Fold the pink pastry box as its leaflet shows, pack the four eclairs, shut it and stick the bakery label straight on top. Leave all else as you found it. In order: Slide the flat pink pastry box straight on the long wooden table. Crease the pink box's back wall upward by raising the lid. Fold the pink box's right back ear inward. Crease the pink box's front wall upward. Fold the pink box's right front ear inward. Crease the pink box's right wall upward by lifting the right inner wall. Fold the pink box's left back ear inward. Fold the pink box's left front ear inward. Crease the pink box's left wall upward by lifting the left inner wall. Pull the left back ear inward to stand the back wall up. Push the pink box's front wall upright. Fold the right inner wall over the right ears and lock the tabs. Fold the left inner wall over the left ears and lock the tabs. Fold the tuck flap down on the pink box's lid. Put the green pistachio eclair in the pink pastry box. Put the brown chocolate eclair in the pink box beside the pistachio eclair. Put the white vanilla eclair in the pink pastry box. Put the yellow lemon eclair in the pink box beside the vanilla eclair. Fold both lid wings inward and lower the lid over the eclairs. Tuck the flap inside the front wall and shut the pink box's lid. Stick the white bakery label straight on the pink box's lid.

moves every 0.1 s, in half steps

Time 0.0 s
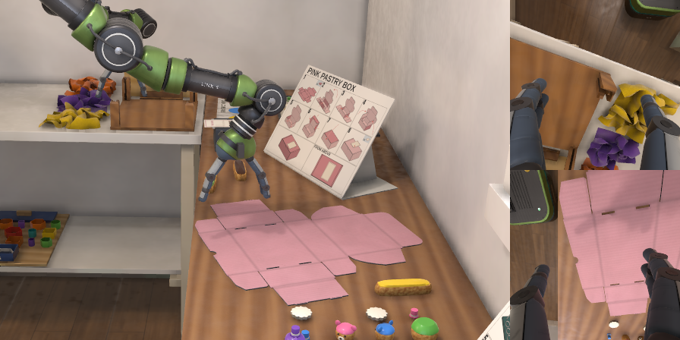C521 R495676672500600500596500529126t500425646i512574647m488574647e431590665 L396676880500600500404500471126t500575645i512426647m488426647e368592817

R496498498t500501500i500499500m500499500 L498496497t500499500i500501500m500501500
R509494504504492491500t500509500i500491500m500491500 L521476489501510494500t500491500i500509500m500509500
R530490514511482476500t500512500i500488500m500488500 L556444476506526487500t500488500i500512500m500512500
R548482524518468465500t500511500i500489500m500489500 L591416461509540480500t500489500i500511500m500511500
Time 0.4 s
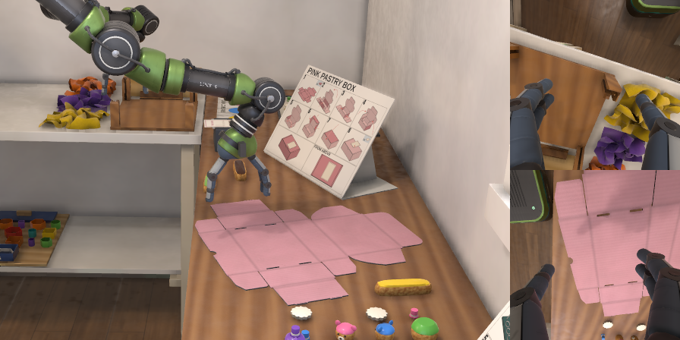C521 R498675674507600503594493534112t500435646i512564647m488564647e429592665 L401672879504600501402504478113t500566646i512436647m488436647e368594814

R548464534522452460500t500510499i500490499m500490499 L616404440510554475500t500489500i500511500m500511500
R536442541524436459500t500511500i500489500m500489500 L632406420511562472500t500489500i500511500m500511500
R515420545520424461500t500511500i500489500m500489500 L634412402512570471500t500489500i500511500m500511500
R495404544516416461500t500512500i500488500m500488500 L627416388512572471500t500489500i500511500m500511500
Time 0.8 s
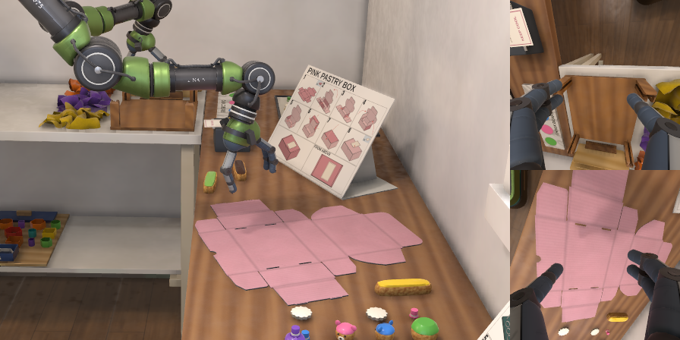C521 R504666681524595520573468560087t500447646i512552647m488552647e420601664 L422658866519598503403519513088t500553646i512448647m488448647e368602802

R472392537508414461500t500511500i500489500m500489500 L613416376515572471500t500489500i500511500m500511500
R453382530504414462500t500511500i500489500m500489500 L597416366513572473500t500489500i500511500m500511500
R435376520499414461500t500511500i500488500m500488500 L579414357516572473500t500489500i500511500m500511500
R422370512493414459500t500512500i500488500m500488500 L562412351515574476500t500489500i500512500m500512500
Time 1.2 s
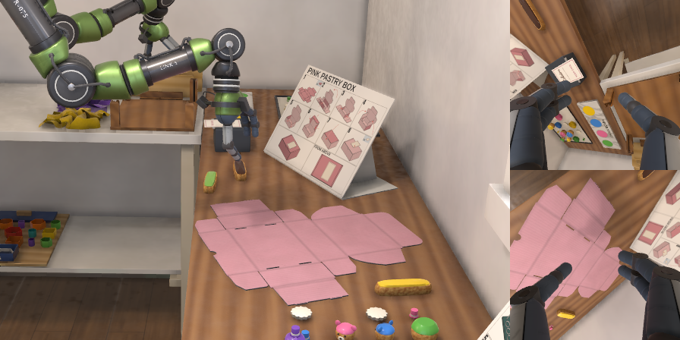C521 R497648686530588536529456585061t500460646i512538647m488538647e405610663 L439644845534594500419530551063t500540646i512461647m488461647e367609788

R407368500485416458500t500512500i500488500m500488500 L543412344518572476500t500488500i500512500m500512500
R396364490479418456500t500503499i500498499m500498499 L525410342519572478500t500497499i500502499m500502499
R383364477472422456500t500510497i500492498m500492498 L507410341519570478500t500490498i500508499m500508499
R377366467469430458500t500502500i500498500m500498500 L490410343520570480500t500499500i500501500m500501500
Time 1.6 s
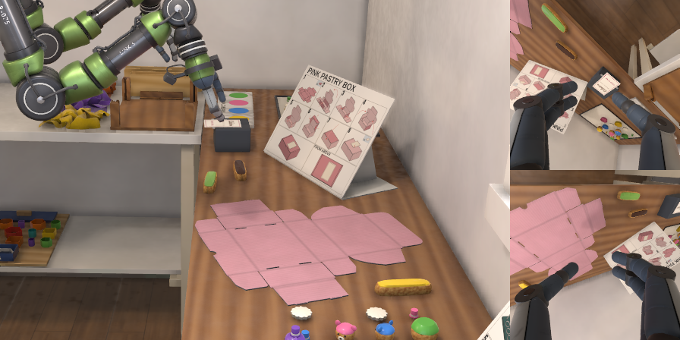C521 R481626685534585540479466592042t500470644i512530646m488530646e389617661 L443630820544589494449530581045t500531645i512469646m488469646e360615776

R403400472473450470500t500510498i500492499m500492499 L471410347522568479500t500490498i500508499m500508499
R440442481t500500501i500499501m500499501 L459412355523564480500t500499500i500502500m500502500
R476478492494488494500t500504500i500496500m500496500 L463432393516548485500t500495499i500504499m500504499
Rt500497502i500502501m500502501 L477460439t500503501i500499500m500499500
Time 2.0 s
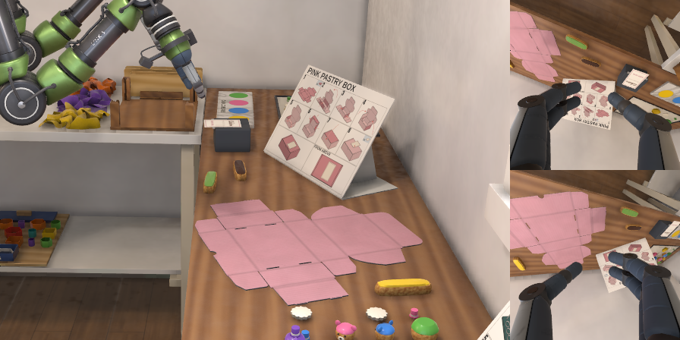C521 R471616682536585538461477589035t500474645i512526646m488526646e380619659 L438617799550586489481523595036t500526644i512473646m488473646e350619767

Rt500497501 Lt500502501i500499501m500499501
R501500502500500500500 Li500499501m500499501
Ri500501500m500501500
hold
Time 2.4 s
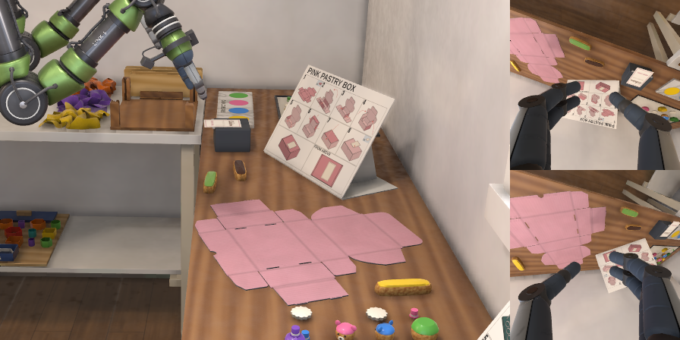C521 R472616682536585538461477589040t500471646i512528647m488528647e380619659 L438616797551585488484523596040t500529645i512472647m488472647e349619766

hold
hold
R493498497 L496498498
L496498498
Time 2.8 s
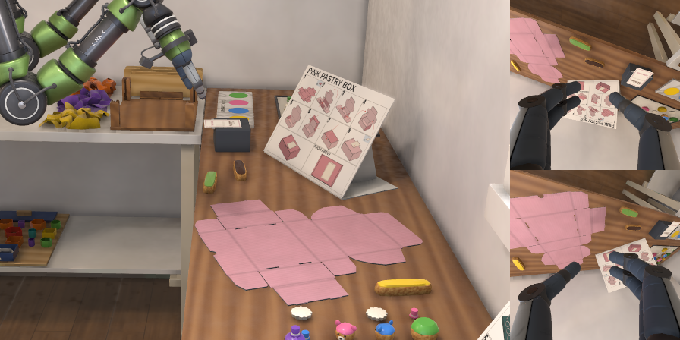C521 R472616682536585538461477589040t500471646i512528647m488528647e380619659 L437616797551585488484523596040t500529645i512472647m488472647e348619766

hold
hold
hold
B502495496
R497498499 B505485488
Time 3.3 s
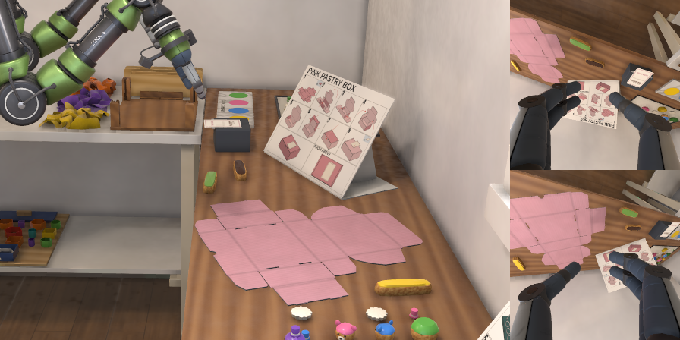C521 R471616681536585538461477589040t500471646i512528647m488528647e380619658 L437616797551585488484523596040t500529645i512472647m488472647e349619765

B510471478
B514458468
L508496483503500501500 B517448460
B518441455
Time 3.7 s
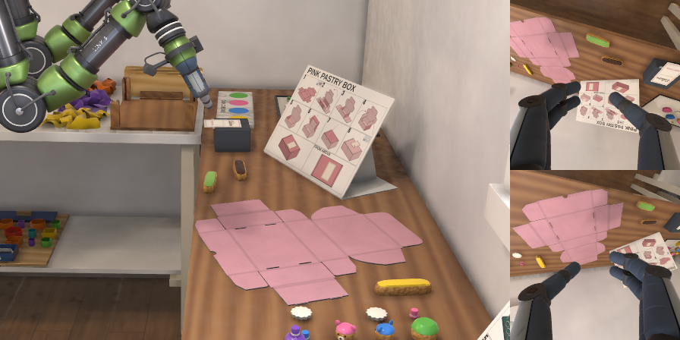C521 R478616656539585534469478592040t500471646i512528647m488528647e386619640 L454616774550585483492524597040t500529645i512472647m488472647e364619750

B518439454
B518442456
B516448460
B513458467
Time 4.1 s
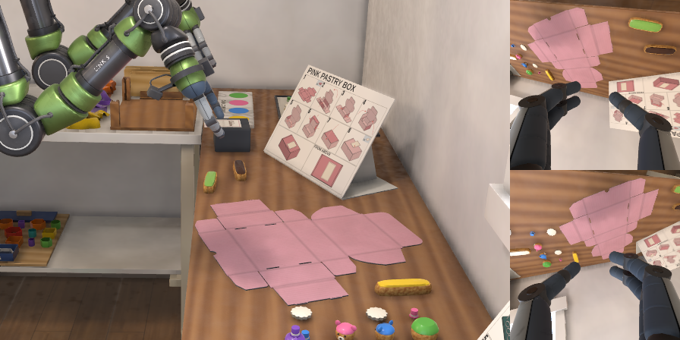C521 R486617613543585530481477595040t500471646i512528647m488528647e391619612 L477616733547586478505522597040t500529645i512472647m488472647e383619723

B509469476
L495502510 B505484486
hold
hold
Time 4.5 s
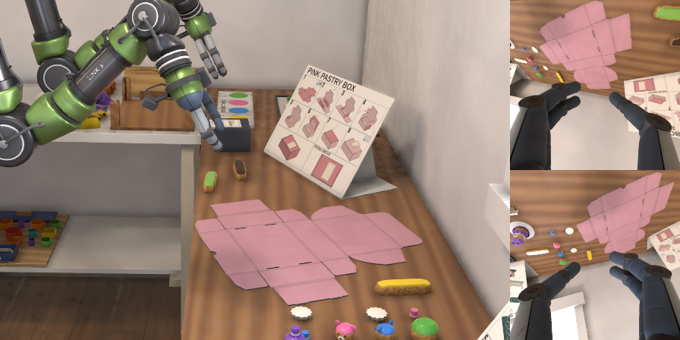C521 R486616599545585528485477596040t500471646i512528647m488528647e391619602 L483616719546586476509522597040t500529645i512472647m488472647e388619713

hold
hold
hold
hold
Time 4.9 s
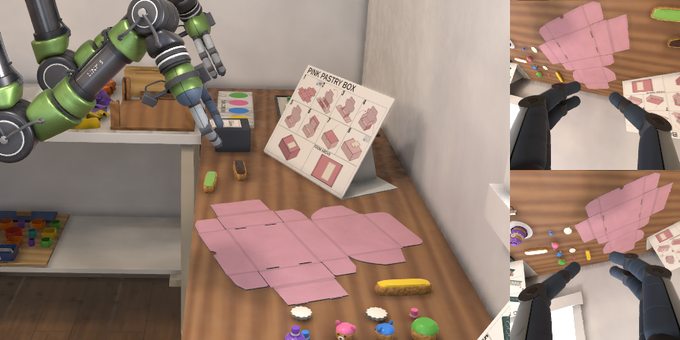C521 R485616601545585527485477596040t500471646i512528647m488528647e391619602 L482616722546585475509523597040t500529645i512472647m488472647e388619714

hold
hold
hold
hold
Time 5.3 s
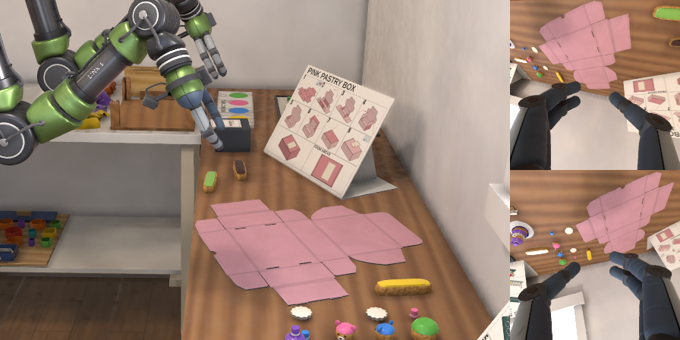C521 R486616600545585527485477596040t500471646i512528647m488528647e391619602 L483616720546585476509523597040t500529645i512472647m488472647e389619713

R497502502 L497502502
R497514499e503514501 L497514499e503514501
R499530498e503532501 L499530498e503532501
R499548498e502548499 L499548498e500548500
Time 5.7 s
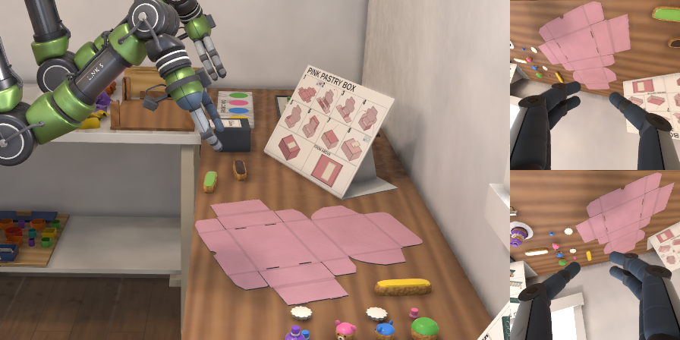C521 R486618600545585527485477596040t500471646i512528647m488528647e391621602 L482618721546585476509523597040t500529645i512472647m488472647e388621713

R499562498e496556500 L499562498e496556500
R498566501e494558499 L498566501e494558499
R497564502e496558500 L496564500e496558500
R497556502e500558500 L496558500e500558500
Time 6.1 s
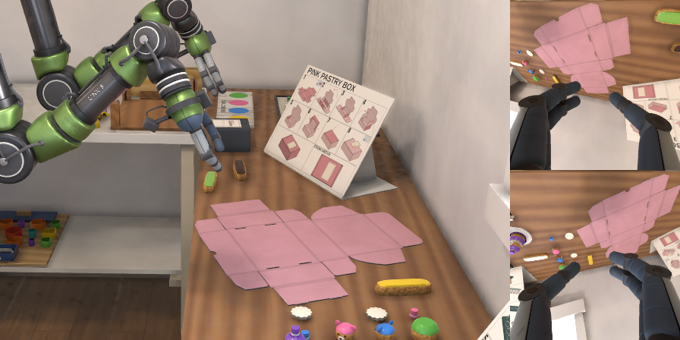C521 R486628600545585527485477596040t500471646i512528647m488528647e390630602 L483628720546585476509523597040t500529645i512472647m488472647e387630713

R497554499e503558501 L497554499e503558501
R499554498e503558501 L499554498e504558500
R499556498e502558499 L500556500e503558501
R499552498e504556500 L498552501e504556500
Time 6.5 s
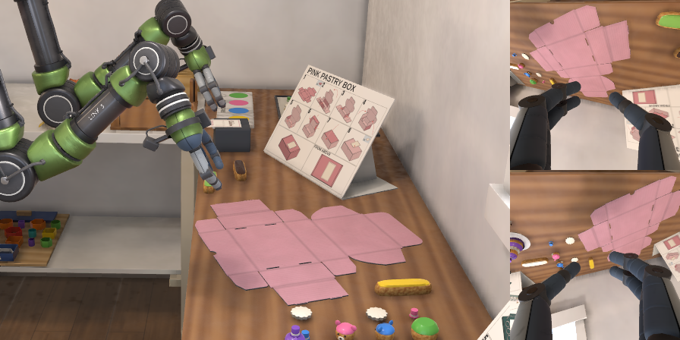C521 R486637600545585527485477596040t500471646i512528647m488528647e390639602 L483637720546585476509523597040t500529645i512472647m488472647e388639713

R497540499e510552501 L498540501e510552501
hold
L497508499
hold
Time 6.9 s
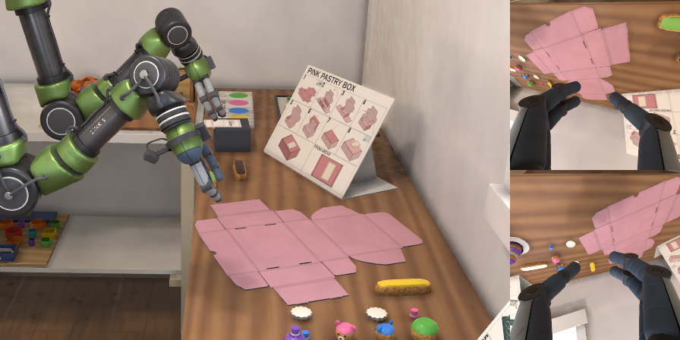C521 R486642600545585527485477596040t500471646i512528647m488528647e392646602 L483642720546585476509523597040t500529645i512472647m488472647e389646713

hold
R532522517502498496500 L525536503496504491500
R568542535506496491500 L554570503492506484500
R597558552509494487500 L580600506488508477500
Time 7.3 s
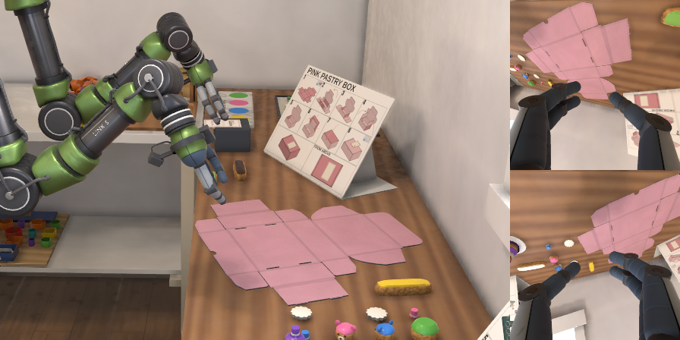C521 R490645602546584528484476596040t500471646i512528647m488528647e392645602 L486646721548583474511524596040t500529645i512472647m488472647e387646714

R609562556509494485500 L590610504488508474500
R612564559508494483500 L591614506487510473500
R610564558508494483500 L590614504487510473500
R610564558508494483500 L589612505486510471500
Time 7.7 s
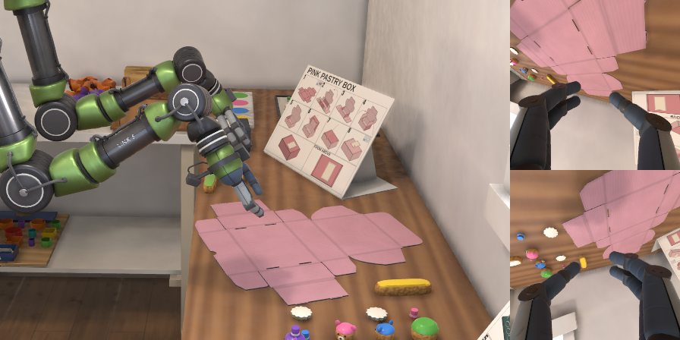C521 R508655611551579534479474594040t500471646i512528647m488528647e398644604 L501664721557574465520528594040t500529645i512472647m488472647e384646714

R609564556508494483500 L586614504487508473500
R612564556509494485500 L564622504490506478500
R612564556509494485500 L540628503
R612564556509494485500 L517624501
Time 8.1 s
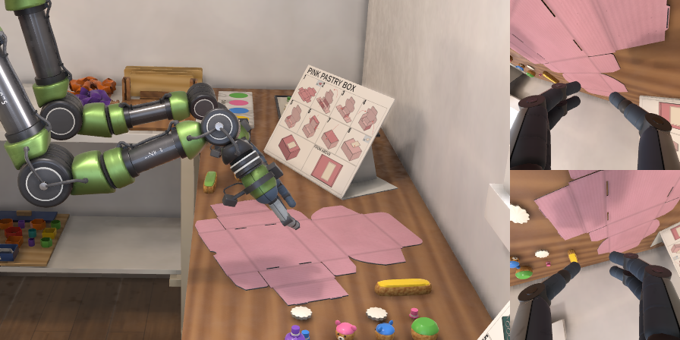C521 R526665620556573539473471592040t500471646i512528647m488528647e407641606 L513683722564565459527531591040t500529645i512472647m488472647e387646715

R610564558508494483500 L504608500
R610562558510494482500 L497572499
R604566555508496483500
R578584540507498488500 L497512499
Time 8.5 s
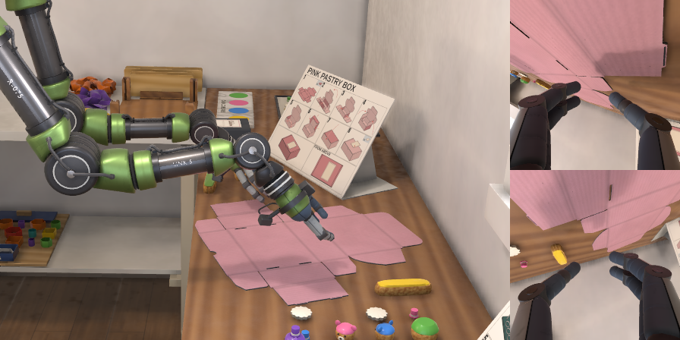C521 R544676629560566545468469589040t500471646i512528647m488528647e419635608 L514697722565564458528531591040t500529645i512472647m488472647e387646715

R546606523505498492500
R516612511
R501602502
R497568499
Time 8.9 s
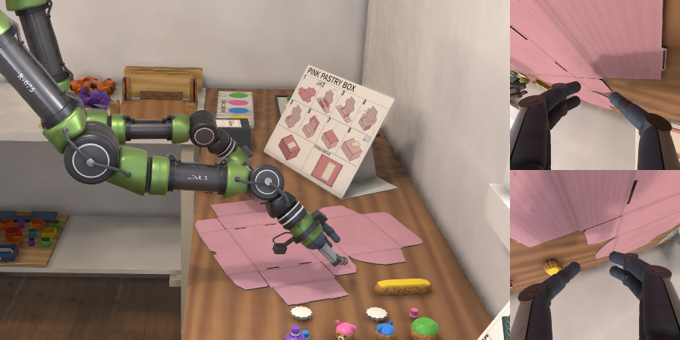C521 R550693633562563546466469589040t500471646i512528647m488528647e426631610 L514697722565564459528531591040t500529645i512472647m488472647e387646715

hold
hold
hold
hold
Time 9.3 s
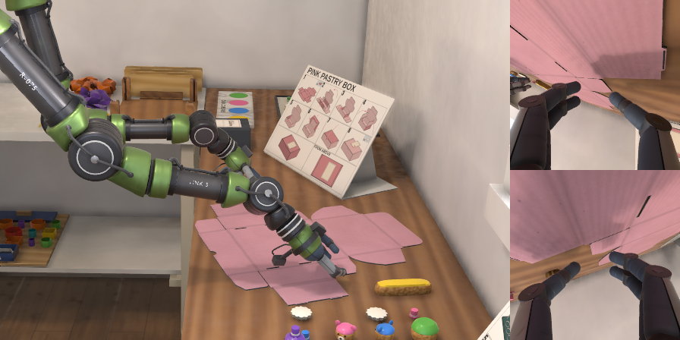C521 R550697633562563546466469589040t500471646i512528647m488528647e428629610 L514697722565564459528531591040t500529645i512472647m488472647e387646715

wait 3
R499498498 L501500497
hold
R501498497
hold
hold
